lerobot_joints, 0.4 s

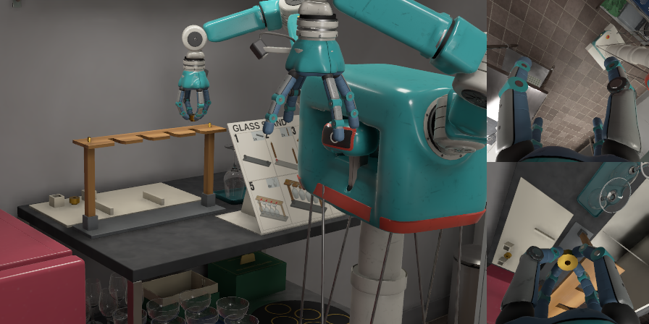R joints 51 137 -75 106 121 -72 -113, 196 -644 257, 0 0 -100, -6 100 0, 24, tips 0 -18 123, 18 0 123, 0 19 123, -19 0 123. L joints 104 80 -70 84 -69 114 -58, 435 398 436, 0 0 -100, 0 -100 0, 126, tips 0 73 123, 73 0 123, 0 -73 123, -73 0 123. Torso joints 515. Base. Camera 1047 1418 656, -43 -87 -23, -90 43 3
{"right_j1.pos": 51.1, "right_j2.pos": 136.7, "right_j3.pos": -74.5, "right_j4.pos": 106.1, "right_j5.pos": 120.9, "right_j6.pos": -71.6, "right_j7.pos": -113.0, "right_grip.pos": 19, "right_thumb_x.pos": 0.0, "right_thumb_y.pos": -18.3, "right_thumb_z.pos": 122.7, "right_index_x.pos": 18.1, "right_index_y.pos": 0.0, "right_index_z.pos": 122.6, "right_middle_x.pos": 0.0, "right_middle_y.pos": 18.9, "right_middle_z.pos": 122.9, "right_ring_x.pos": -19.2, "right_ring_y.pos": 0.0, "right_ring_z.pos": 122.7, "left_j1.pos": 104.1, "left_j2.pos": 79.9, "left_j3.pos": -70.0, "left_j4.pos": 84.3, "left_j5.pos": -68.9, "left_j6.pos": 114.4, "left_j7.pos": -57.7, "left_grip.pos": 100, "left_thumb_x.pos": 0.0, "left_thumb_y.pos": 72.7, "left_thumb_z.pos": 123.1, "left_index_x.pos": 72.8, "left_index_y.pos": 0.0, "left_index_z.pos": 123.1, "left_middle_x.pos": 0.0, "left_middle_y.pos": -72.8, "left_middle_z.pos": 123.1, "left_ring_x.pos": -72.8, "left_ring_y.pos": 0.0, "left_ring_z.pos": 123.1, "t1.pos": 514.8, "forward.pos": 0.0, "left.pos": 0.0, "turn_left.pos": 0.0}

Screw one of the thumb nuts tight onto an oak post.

{"right_j1.pos": 60.0, "right_j2.pos": 143.7, "right_j3.pos": -71.0, "right_j4.pos": 117.2, "right_j5.pos": 120.8, "right_j6.pos": -79.8, "right_j7.pos": -141.5, "right_grip.pos": 7, "right_thumb_x.pos": 0.0, "right_thumb_y.pos": -7.9, "right_thumb_z.pos": 118.1, "right_index_x.pos": 2.8, "right_index_y.pos": 0.0, "right_index_z.pos": 114.8, "right_middle_x.pos": 0.0, "right_middle_y.pos": 2.5, "right_middle_z.pos": 114.9, "right_ring_x.pos": -4.2, "right_ring_y.pos": 0.0, "right_ring_z.pos": 115.7, "left_j1.pos": 104.1, "left_j2.pos": 79.9, "left_j3.pos": -70.0, "left_j4.pos": 84.3, "left_j5.pos": -68.9, "left_j6.pos": 114.3, "left_j7.pos": -57.7, "left_grip.pos": 100, "left_thumb_x.pos": 0.0, "left_thumb_y.pos": 72.7, "left_thumb_z.pos": 123.1, "left_index_x.pos": 72.8, "left_index_y.pos": 0.0, "left_index_z.pos": 123.1, "left_middle_x.pos": 0.0, "left_middle_y.pos": -72.8, "left_middle_z.pos": 123.1, "left_ring_x.pos": -72.8, "left_ring_y.pos": 0.0, "left_ring_z.pos": 123.1, "t1.pos": 515.1, "forward.pos": -0.2, "left.pos": 0.0, "turn_left.pos": 0.0}
